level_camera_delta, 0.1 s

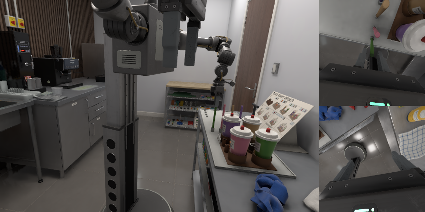R 40 2 320, 0 100 0, -40 0 -92, 110. L 371 269 1060, 0 100 0, -15 0 -99, 30. Base. Camera 463, 1 27 96, 100 -5 0

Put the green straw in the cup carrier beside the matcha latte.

R499500500 L500510500500500500477 B500500500
